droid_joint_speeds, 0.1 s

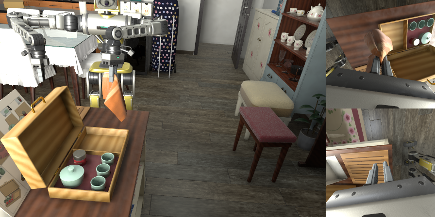R joints 107 81 -117 126 -98 76 -45, 351 -331 182, 10 0 -99, -99 0 -10, 16. L joints 101 20 -97 73 -87 80 -68, 570 77 279, 22 -5 -97, 83 -51 21, 7. Torso joints 475. Base. Camera 1645 204 726, -87 10 -48, 8 100 6

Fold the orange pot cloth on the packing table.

[-0.01, 0.01, 0.00, 0.01, -0.01, -0.01, 0.00, 0.86, 0.12, 0.51, -0.01, 1.08, 0.20, 0.11, -0.61, 0.95, 0.004, 0.000, 0.000, 0.00]
